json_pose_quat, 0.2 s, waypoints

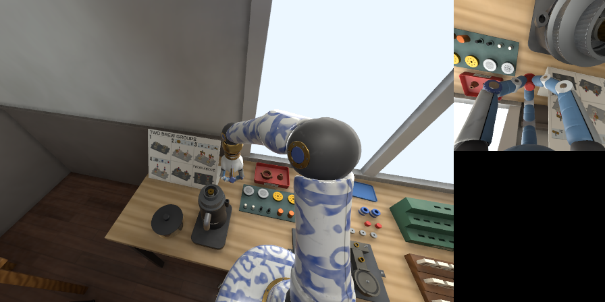R 441 250 240, 1 0 -100, 30 95 0, 11, tips 0 -13 146, 12 7 146, -12 6 146. Base. Camera 19 170 845, 68 16 -72, 23 -97 0
{"arm": {"position": [0.441, 0.250, 0.240], "rotation": [0.007, 0.152, 0.988, 0.001], "gripper": 0.011, "thumb": [0.000, -0.013, 0.146], "index": [0.012, 0.007, 0.146], "middle": [-0.012, 0.006, 0.146]}, "base": [0.000, 0.000, 0.000]}

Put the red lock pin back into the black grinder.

{"arm": {"position": [0.393, 0.248, 0.263], "rotation": [0.005, 0.065, 0.998, -0.004], "gripper": 0.012, "thumb": [0.000, 0.008, 0.133], "index": [-0.014, -0.008, 0.126], "middle": [0.016, -0.009, 0.125]}}
